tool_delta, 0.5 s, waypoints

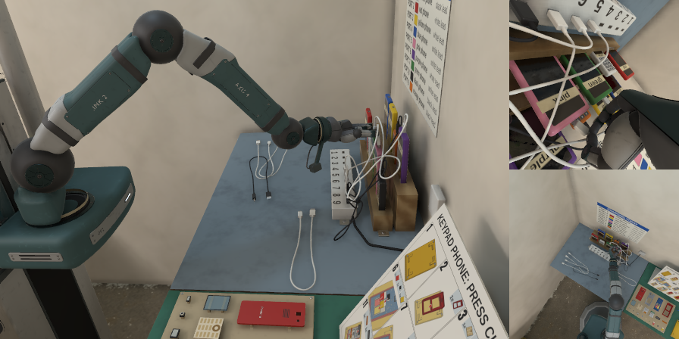R 266 413 927, 95 -4 -30, 30 28 91, 0, tips 17 36 106, 19 50 108, 7 45 63. Base. Camera 606, -5 46 89, 99 11 0

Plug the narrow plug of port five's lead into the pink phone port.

R501499500502503513500t502517491i503485488m500500500
